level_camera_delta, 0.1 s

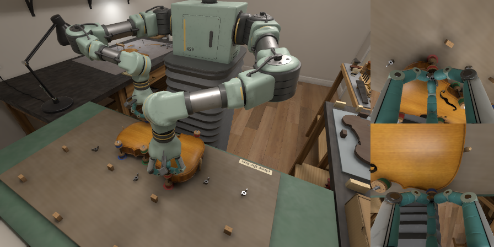R -169 478 647, 0 100 0, -51 0 86, 8, tips 0 -14 130, 11 6 132, -10 4 132. L -57 477 361, 0 100 0, -85 0 -53, 8, tips 0 12 133, 8 -8 133, -10 -6 132. Base. Camera 1392, 0 62 78, 100 0 0

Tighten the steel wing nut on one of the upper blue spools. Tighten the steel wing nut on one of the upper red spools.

R500499498499582500492t500510493i482490484m519491484 L500499500500581500492t500485489i483516482m517511485 B500500500
